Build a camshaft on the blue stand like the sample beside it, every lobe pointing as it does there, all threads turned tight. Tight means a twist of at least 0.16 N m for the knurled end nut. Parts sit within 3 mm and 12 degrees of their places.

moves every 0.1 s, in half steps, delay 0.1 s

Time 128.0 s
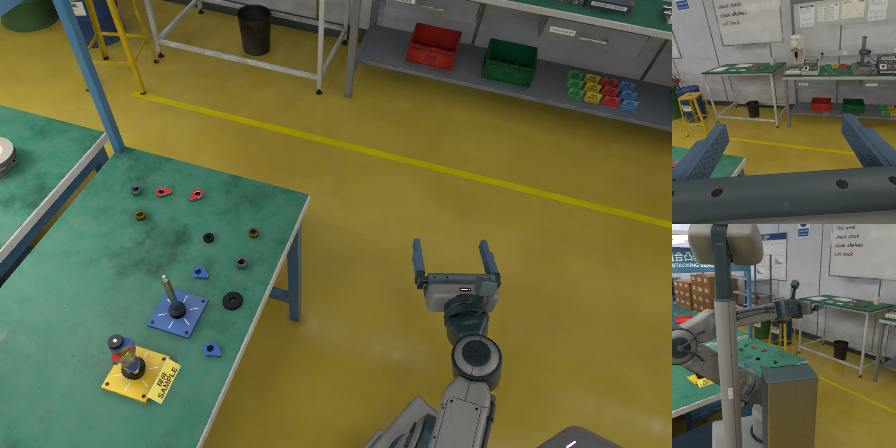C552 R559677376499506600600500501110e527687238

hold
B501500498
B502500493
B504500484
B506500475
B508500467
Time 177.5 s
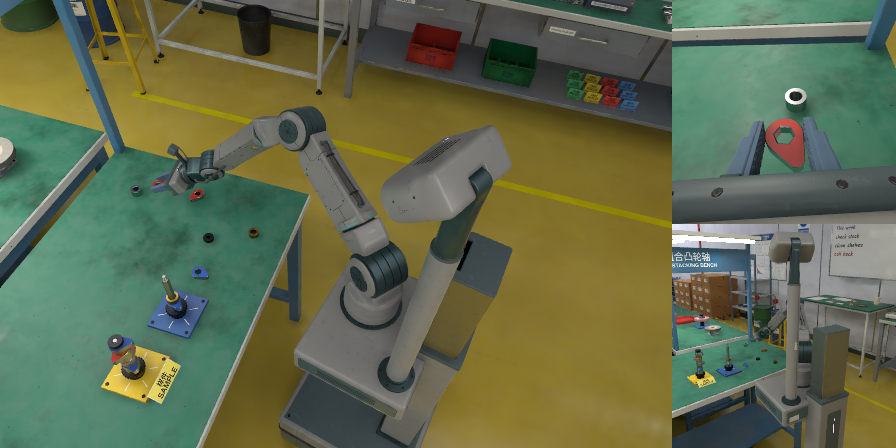C552 R378783499416553509510500599036e495696475

R541458389500464500500e575488531
R542460390499464501500e557476511
R544462389500462503500e535460484
R544464386499462501500e518446464
R545464388500464500500e509444456
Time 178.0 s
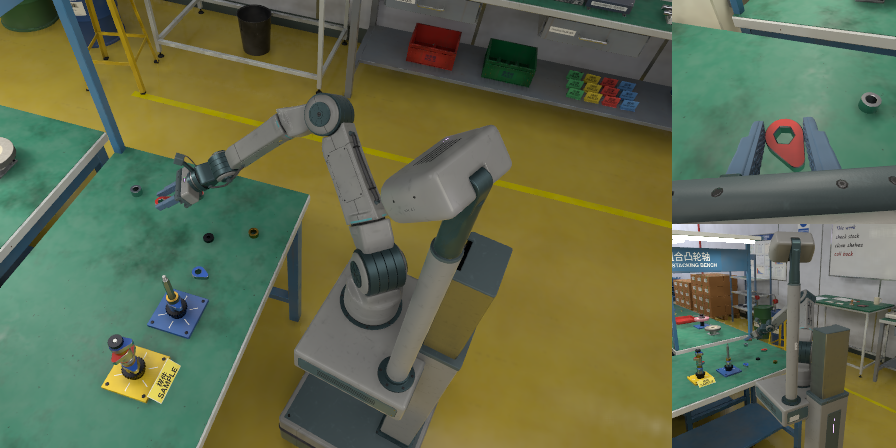C552 R389773472417553482479499598036e507688475

R545464390499464499500e508444452
R545464390500462500500
R545464390500462500500
R547462389499462501500
R547462392497464500500
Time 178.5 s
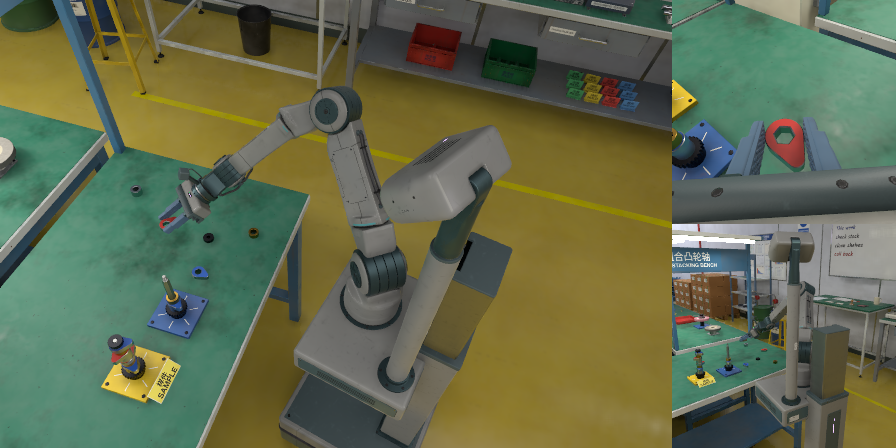C552 R399765447425553460452499588036e509677465

R547464395499464499500
R544466400500466500500
R538470412500470500500
R532474427499474501500
R525480446497480500500
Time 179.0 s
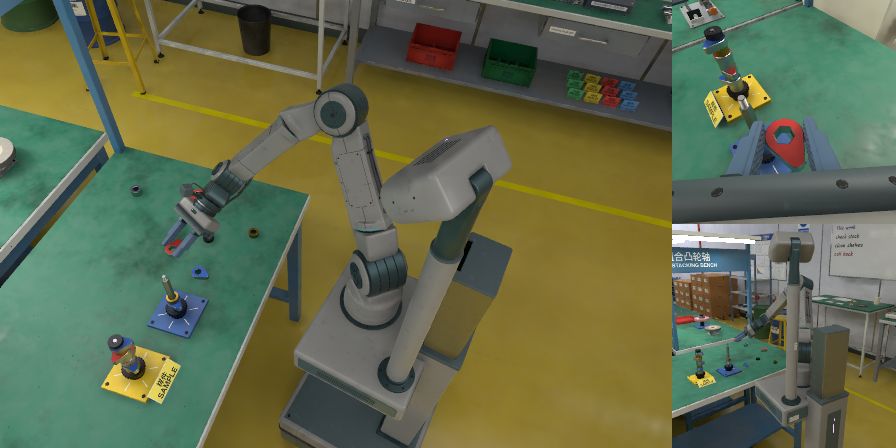C552 R411756419442553438427500568036e511667452

R519486460499486499500
R510492479
R503496491
hold
hold
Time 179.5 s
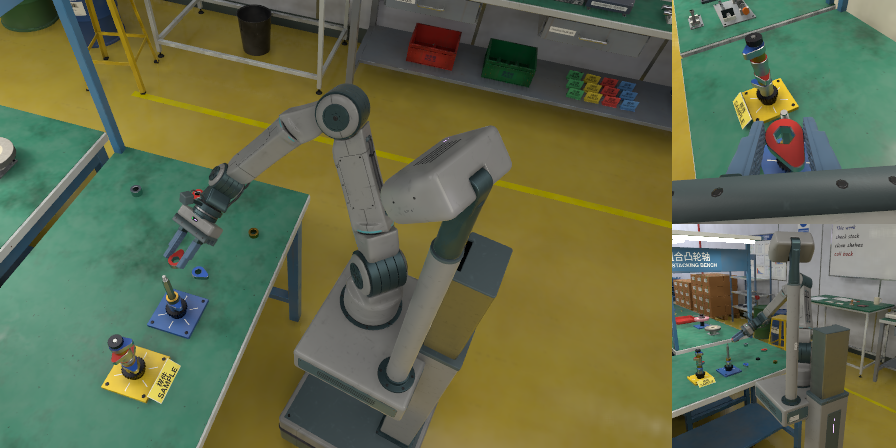C552 R414754412448553434422500562036e511665449

hold
R487500485
R475502468
R470506459
R474510466
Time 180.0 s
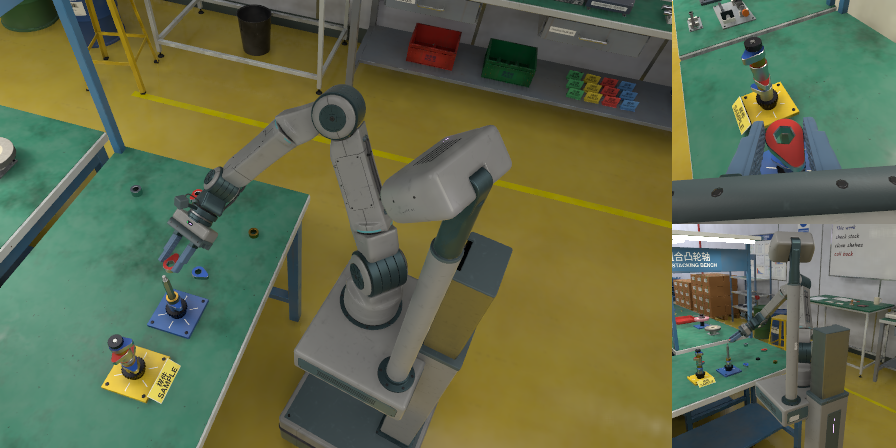C552 R410754407448553434422500562036e508667450

R484516479
R493524490
R497528497
R500530500e488524530
R500532500e488524530
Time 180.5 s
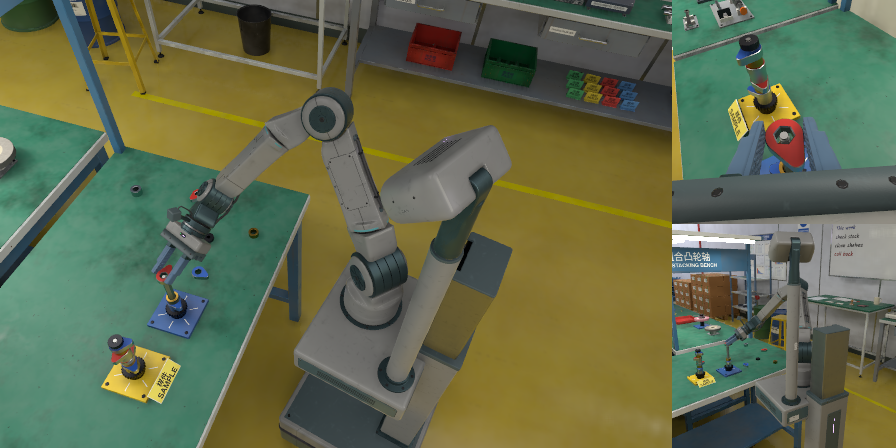C552 R408760404447553434422500562036e503671454

R503536500
R501548501
R501560501
R501562501
R501556501
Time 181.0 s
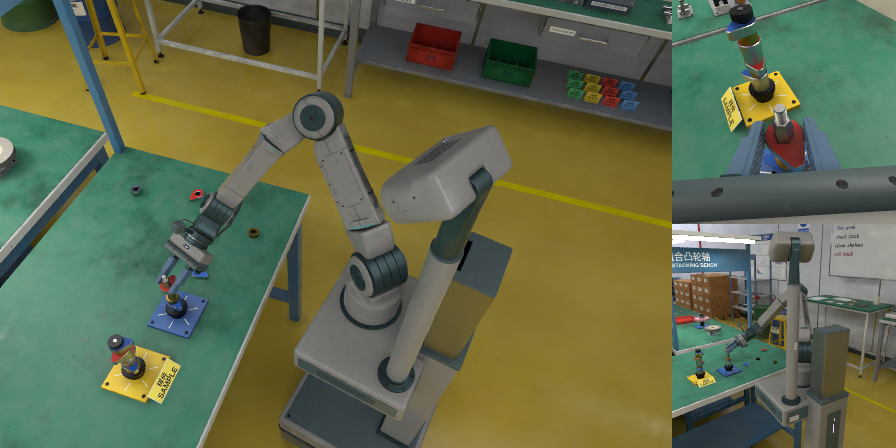C552 R408773404447553433422500562036e498681464

R503542500
R503528500
R501512501
R501504501
hold
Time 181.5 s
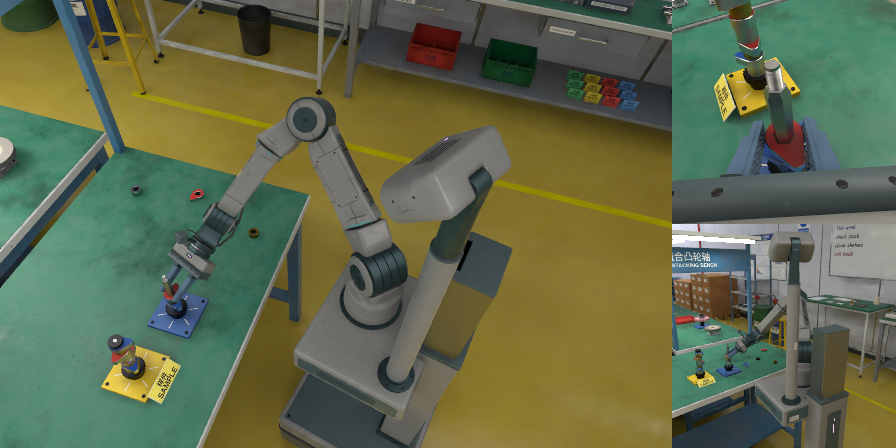C552 R408780404447553434422500562036e495687468

hold
R501498501500500500524
R504496504
R517490520
R530484538
R538478559
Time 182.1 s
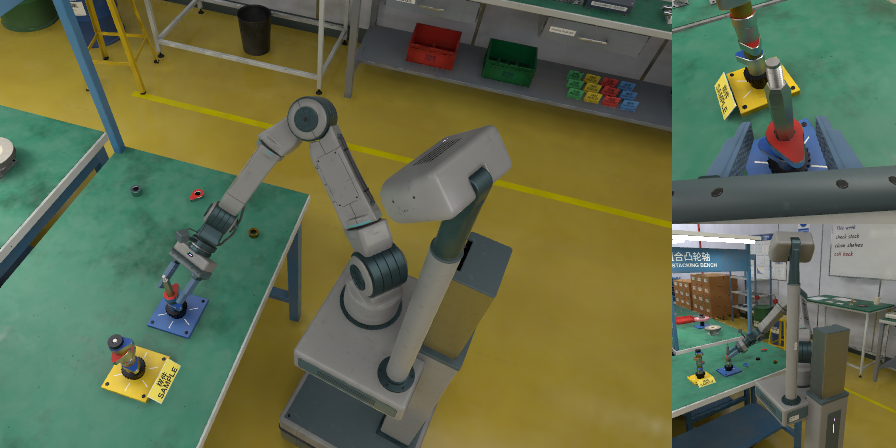C552 R410779406447553434422500562060e499684468

R538476573500504500500
R517484583500512500500
R491496589500522500500
R458508595500530500500
R436516600500536500500
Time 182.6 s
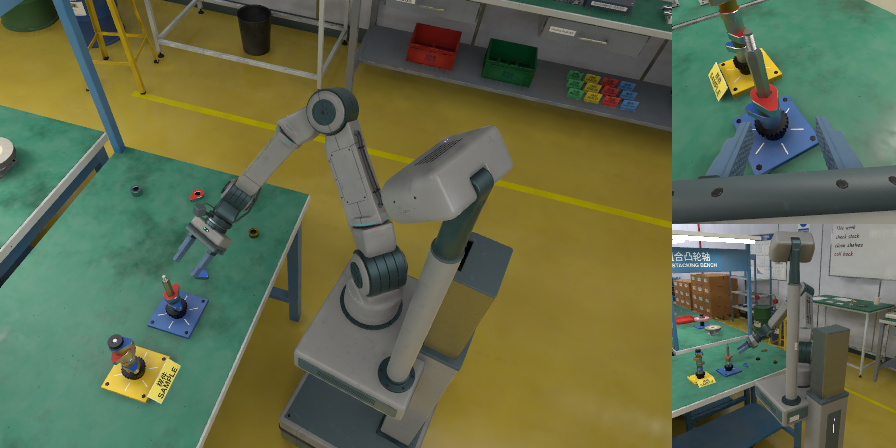C552 R414775426440553440429500571060e508680469

R429520601500540500500e498542540
R429520604500542500500
R429520604500542500500
R429520604500542500500
R429520604501542499500
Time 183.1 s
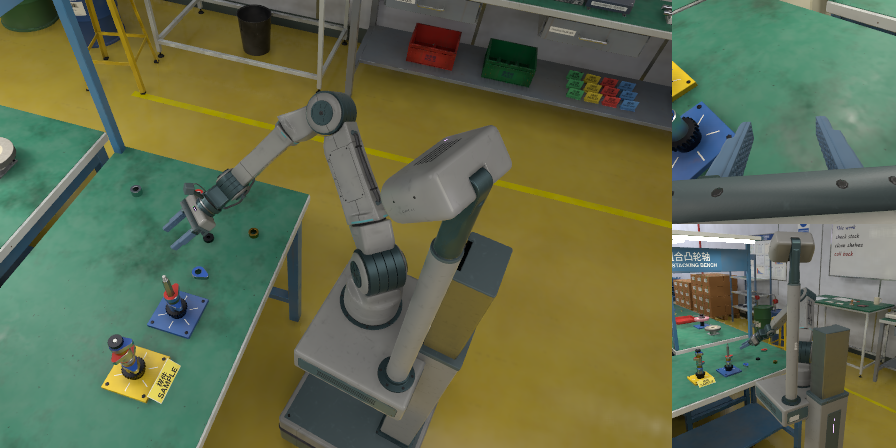C552 R396780453423553464458500591060e506692478

R431520606501542499500e470538513
R431520606501542499500e445518485
R429520604500542500500
R432522607500542500500
R434520606503542500500
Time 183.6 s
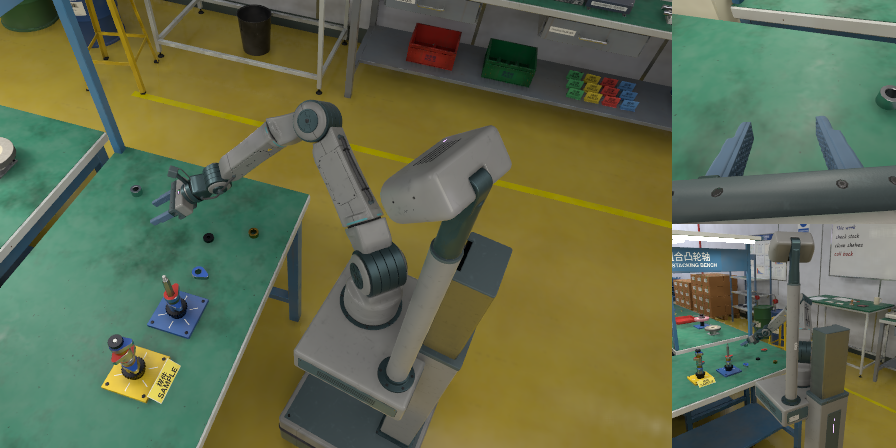C552 R378785480416553493493501600060e493699476

R435520604503542500500
R436518600503540500500
R445516588501534499500
R454514573500530500500
R467510554500524500500
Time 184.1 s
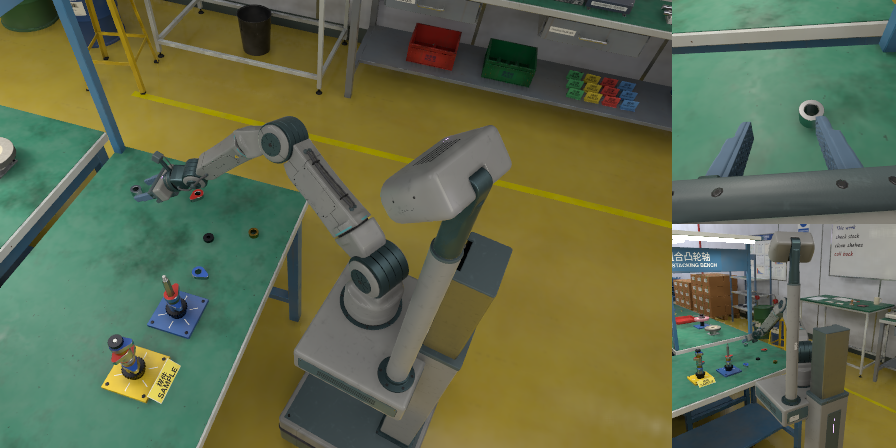C552 R363789504418553521525500597060e475707466

R475506537503516500500
R486502520503510500500
R494500509500504500500
hold
R500500500
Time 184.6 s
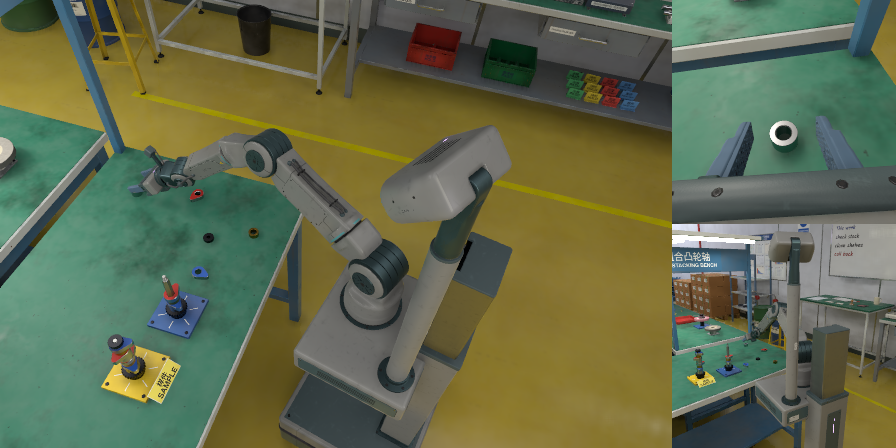C552 R358790511420553529535500594060e470710463

R499504499
R492516500
R485532504
R479540507
R479540505
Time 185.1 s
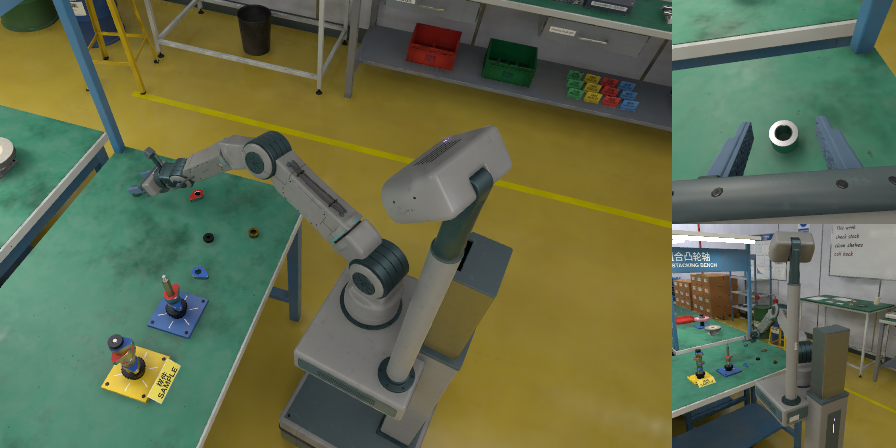C552 R356795512421553529535500594060e468716464

R485532504
R490524502
R496512501
R497506500500500500460
R500504500500500500460
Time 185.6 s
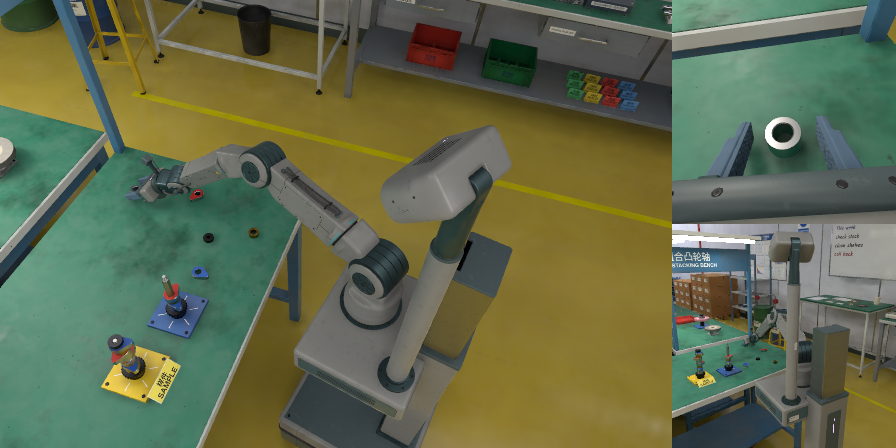C552 R353801513420553529535500594060e466722464

R500504500500500500460
R500504500500500500490
R500504500500500500490
R500504500500500500490
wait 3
R500480500
R503456497
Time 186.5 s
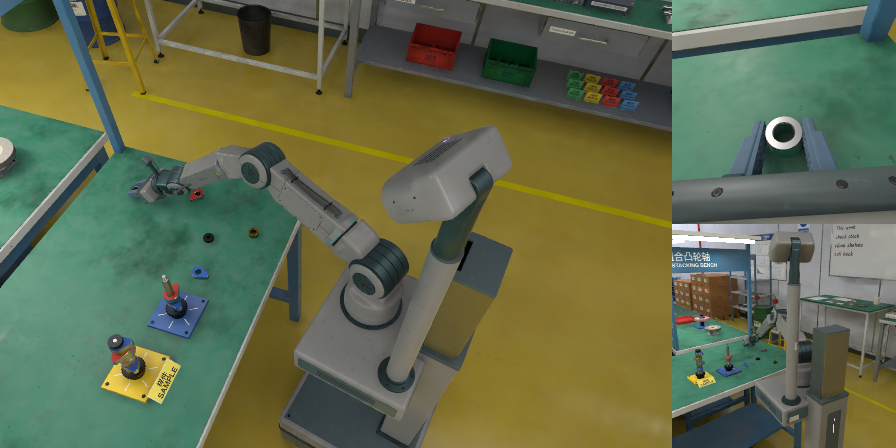C552 R353801513420553529535500594033e466721464

R508428486500498500500
R519420469500494500500
R532428444500486500500
R546444424500482500500
R557458410500480500500
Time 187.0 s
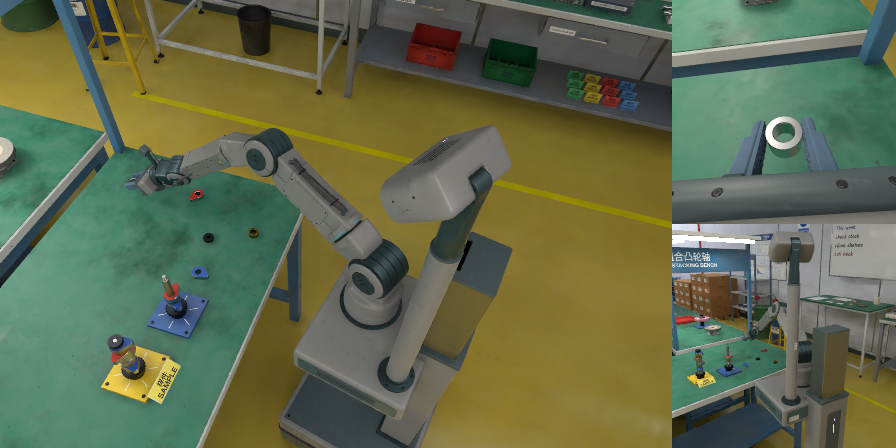C552 R358785505419553525529500596033e473702462

R559464402500478500500
R561466400500476500500
R561466400499476501500
R561468400497476500500
R561468400499478499500e552446484
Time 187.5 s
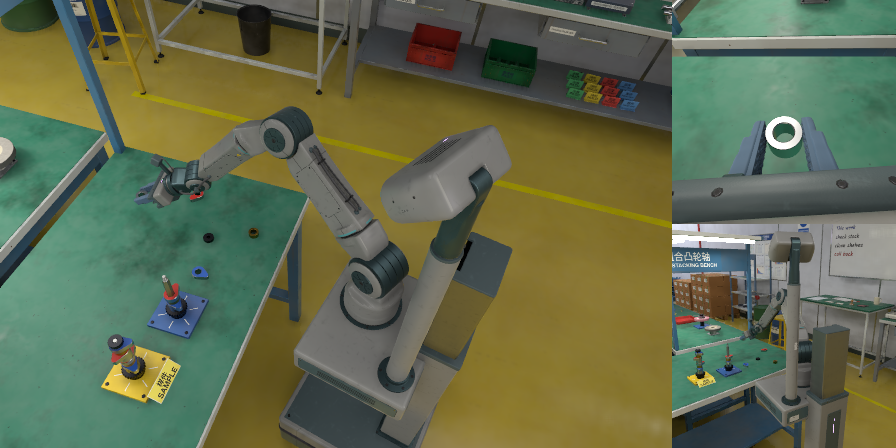C552 R373776480415552509510500599033e485684456

R561466400500478500500
R562466399500476500500
R562466399500476500500
R562468402500476500500
R562468399499476501500
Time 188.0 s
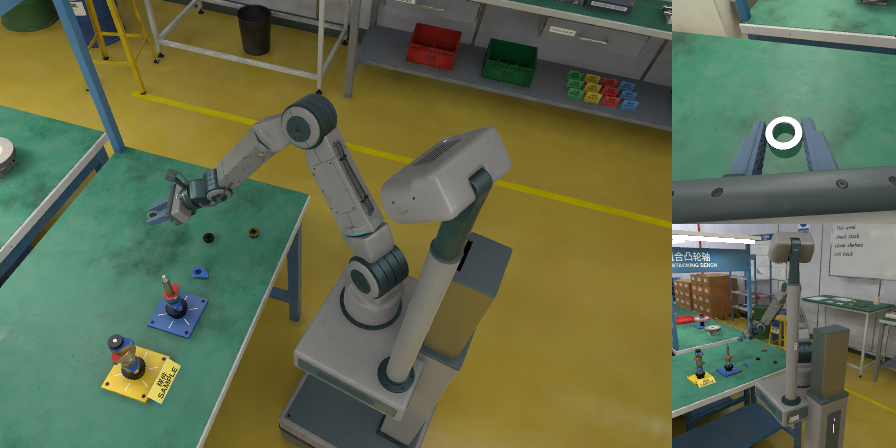C552 R389768455416553492491500600033e498671448

R562466399499476501500
R561466400500478500500e549460464
R562466402499478499500e548462460
R561468403499478499500e546466453
R558470406500478500500
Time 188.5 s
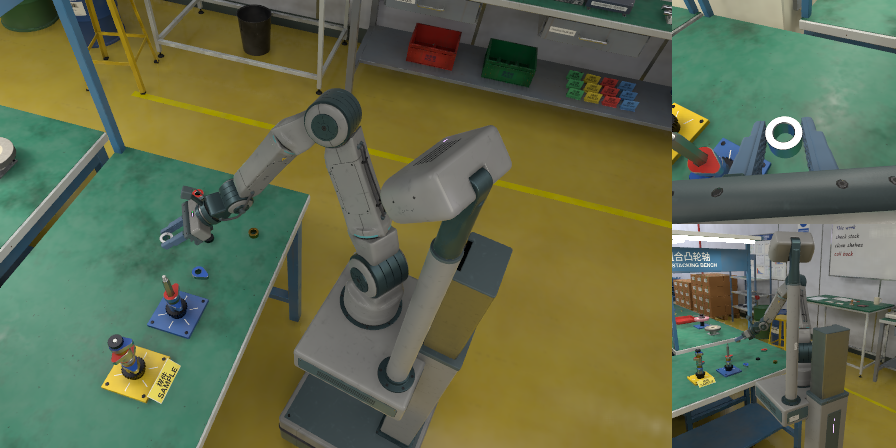C552 R405760429419553476471500596033e510660437

R551474419500480500500
R544476431499484501500
R533482449499488501500
R524486461500490500500
R511492480
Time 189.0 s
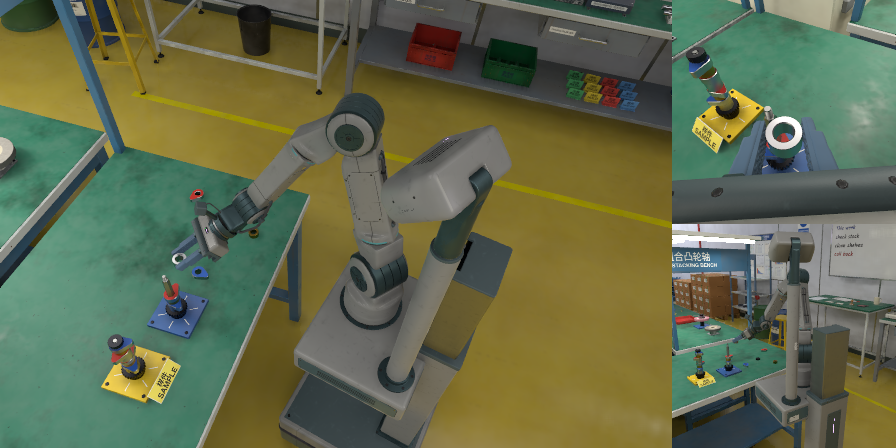C552 R417754411423553465458500591033e518655426

hold
hold
hold
R481500490
R463500481
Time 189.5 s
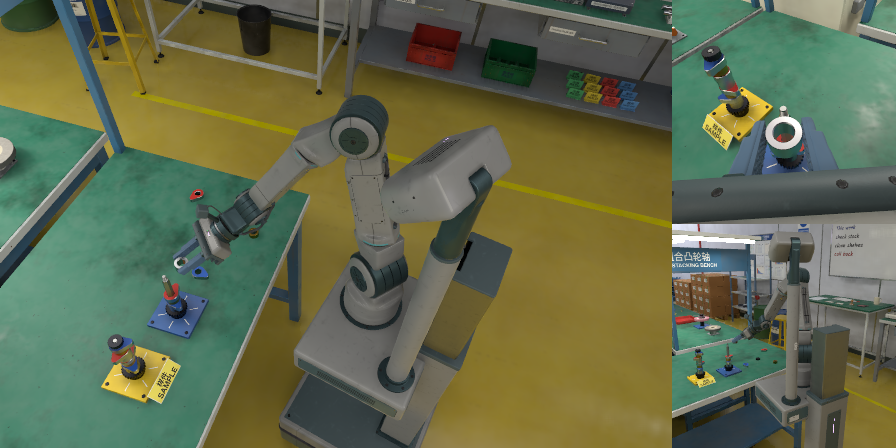C552 R418753409424553463457500590033e518655425

R452502475
R454506478
R469518486
R484530493
R496536499
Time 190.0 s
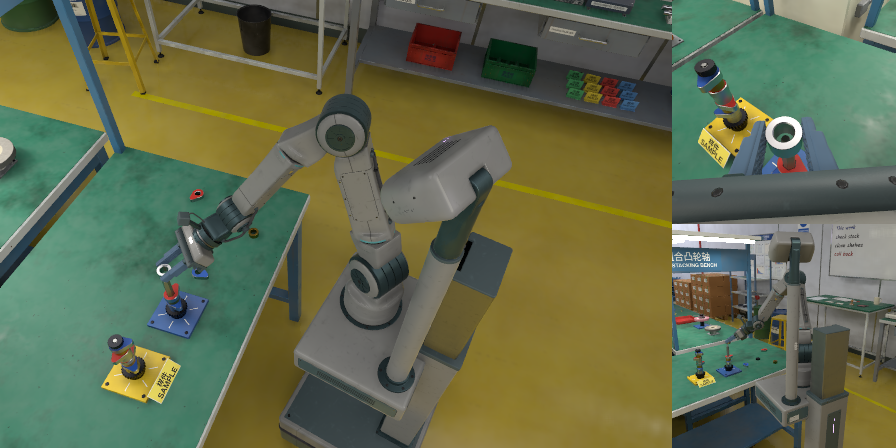C552 R407756404424553463457500590033e508659431

R501538499
R501546499
R501554499
R503556500
R501552501e459530525
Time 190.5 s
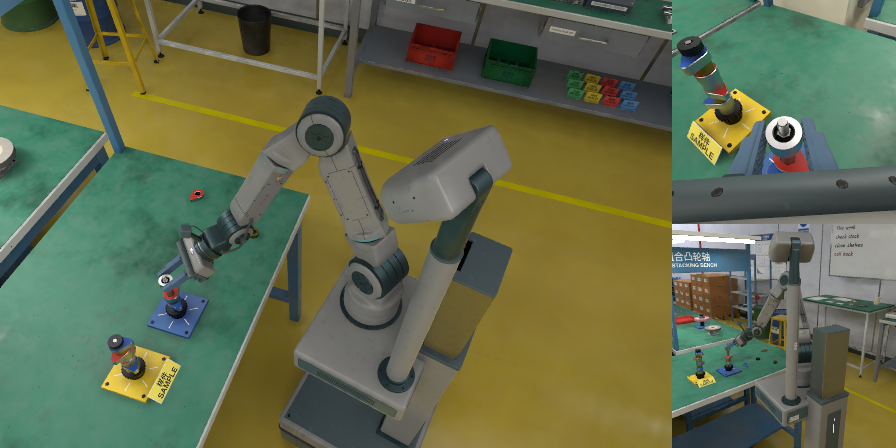C552 R407766404423553463457500590033e500663434

R503542500
R503528500
R503512500
R503504500
hold
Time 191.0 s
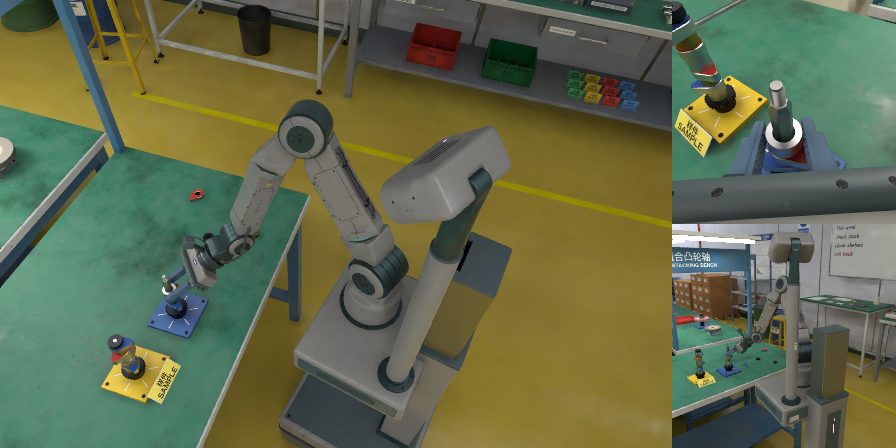C552 R407776404423553463457500590033e493668438

hold
R503500500499500499530
R506498503
R523490511501500499500
R543484522503500497500
R561478534503500494500
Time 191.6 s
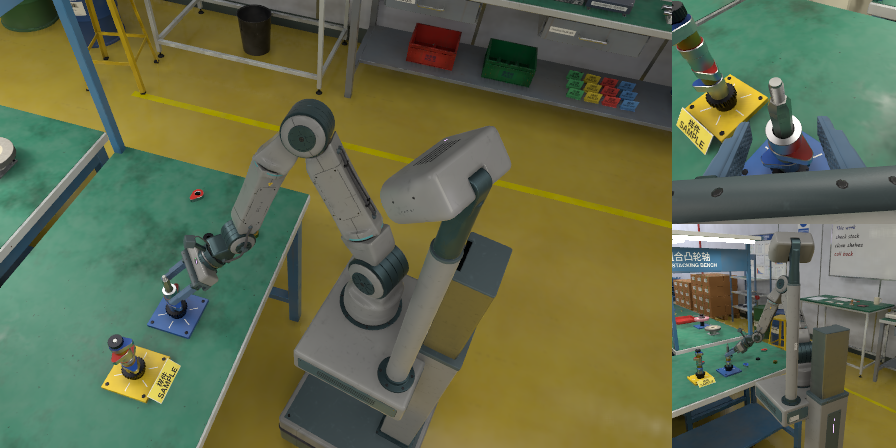C552 R410775405424554464457500590063e497666437

R569478547503500491500
R555486564503498494500
R532498579
R504512596
R489520606500496500500
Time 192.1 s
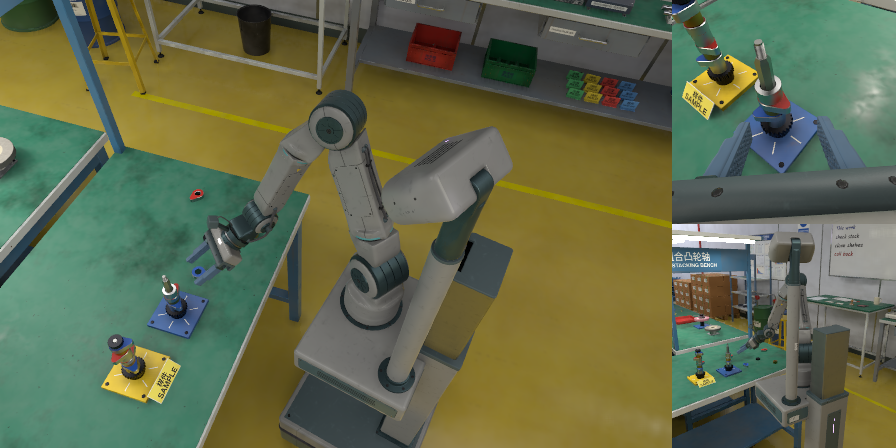C552 R423772421426558464456500590063e509663442

R480522612499496501500
R479524613499496501500
R480524612
R480524612500498503500
R482524613500498503500
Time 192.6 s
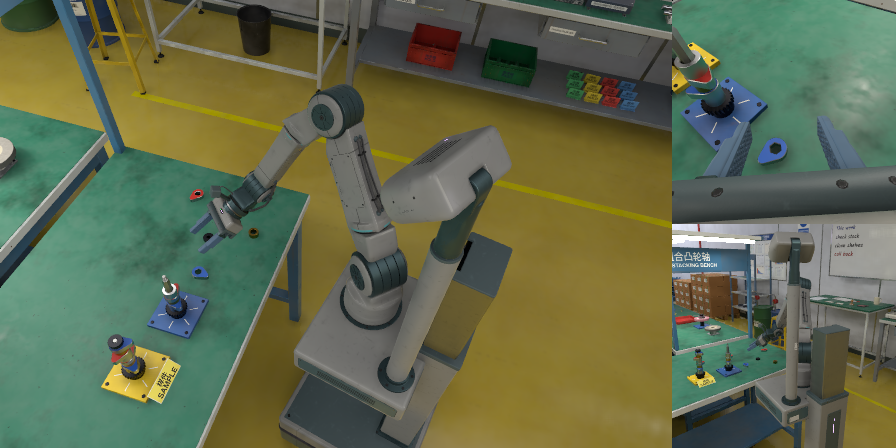C552 R418777447427557462454500589063e508671456

R482524613499496501500
R480524612499496501500
R480524612500498503500
R480524612500498503500
R480524612499498504500
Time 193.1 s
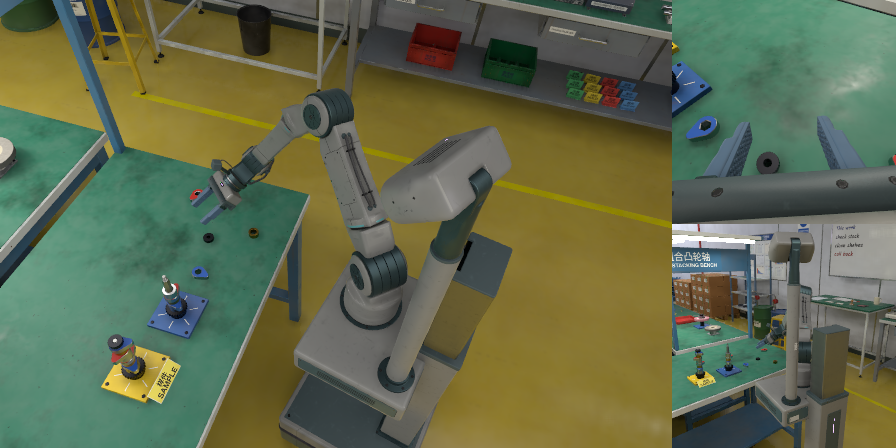C552 R414783476428555459451500587063e504684470

R480524609
R483522606499498501500
R486518592
R486516578500498503500
R490512560
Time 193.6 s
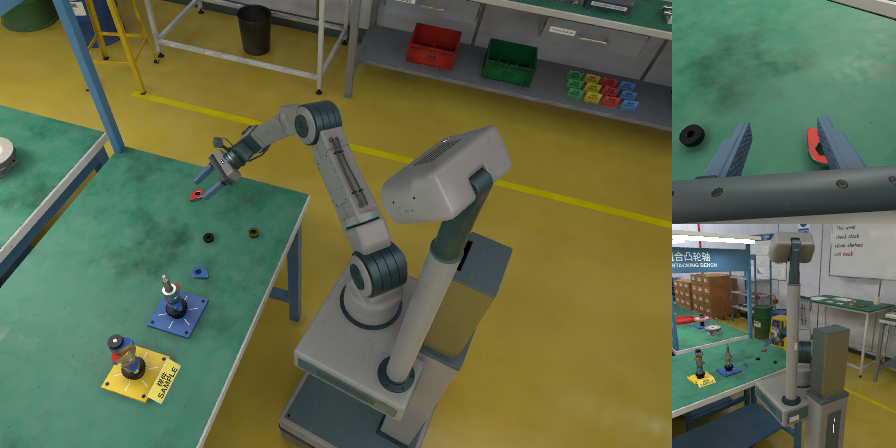C552 R409789505428554456449501586063e498704482

R492508543
R496504521
R499502507500500500500
hold
hold
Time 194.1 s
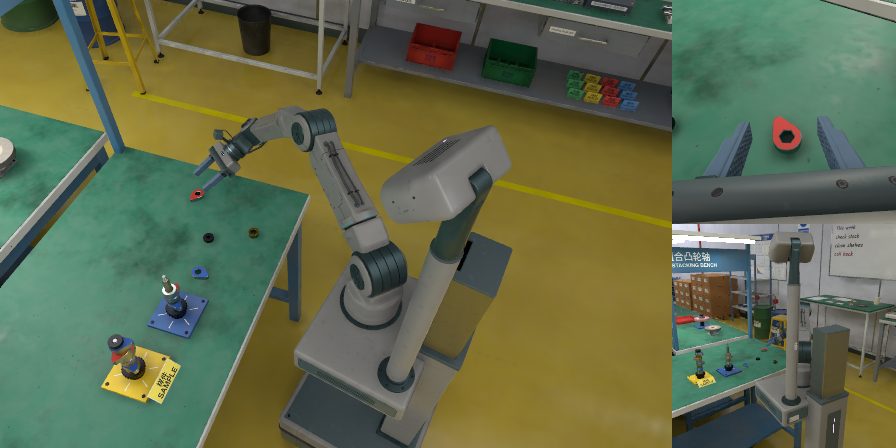C552 R408791513428553456448500585063e496709484

R491516494
R484534490500498500500
R479546488
R480544489500498500500
R486536489
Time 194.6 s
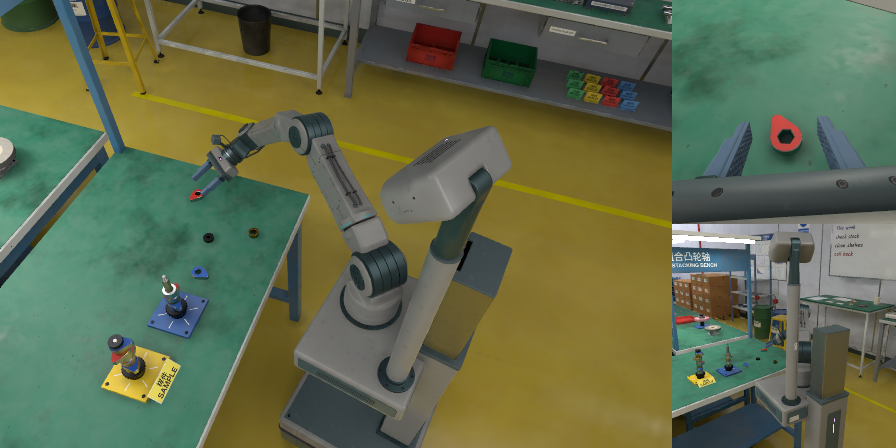C552 R405797511428553455447500585063e493716485

R489526492
R494516497
R497508500500500500460
R500504500500500500460
R501504499500500500460
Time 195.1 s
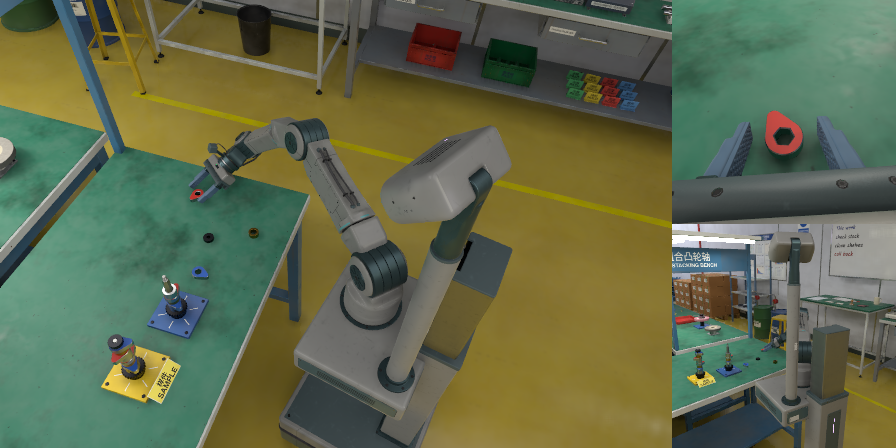C552 R402802510428553455447500585037e492719486

R500502500500500500490
R500502500500500500490
R500502500500500500490
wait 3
R501482499
R501460499
R501432487500498500500
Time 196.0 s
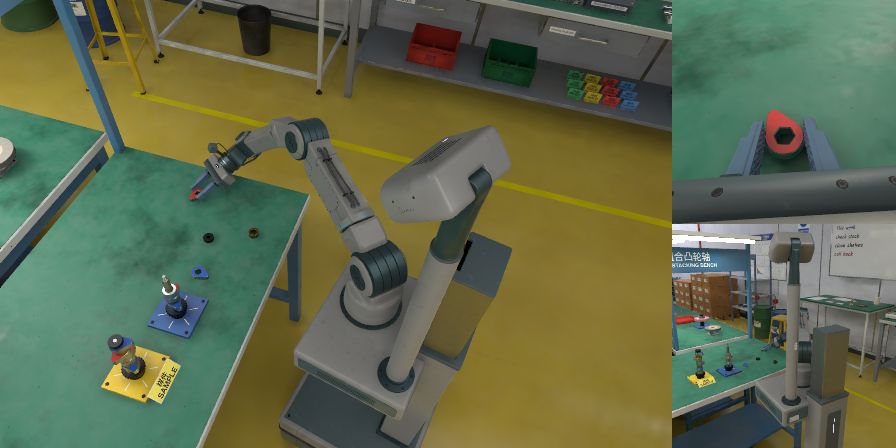C552 R403799510428553455447500585036e493716485

R505422472500496500500
R508426446500494500500
R510438423500492500500
R511450408500490500500
R513458401500490500500
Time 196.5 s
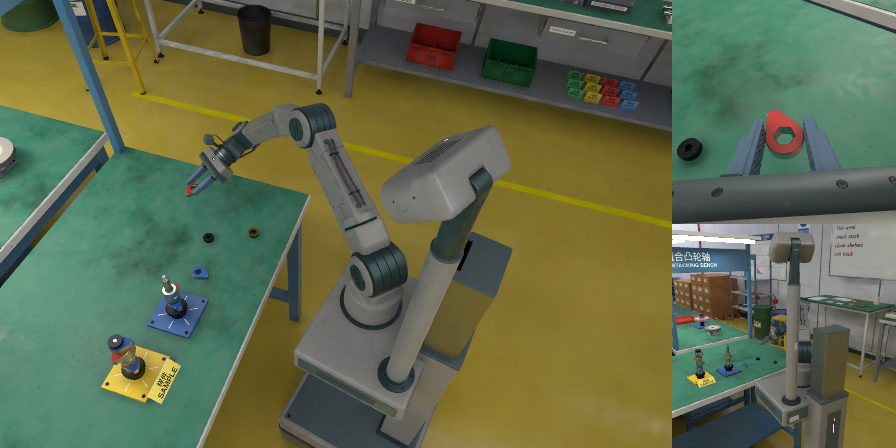C552 R405783495431553451442500582036e496698477

R514460397500488500500
R515460395500488500500
R515462395500488500500
R514462397499488501500
R514462397500488500500
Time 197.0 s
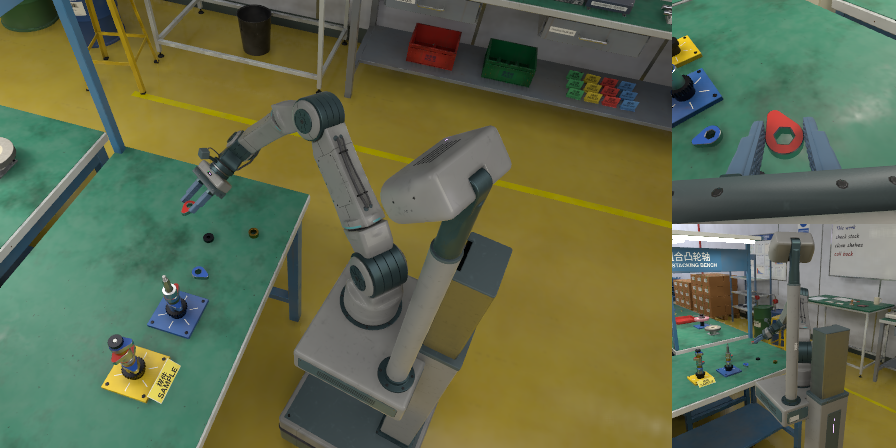C552 R408773468436553445435500576036e500682466

R514462397499490499500
R515460395499490499500
R516462398500488500500
R516462398500488500500
R516462398499488501500
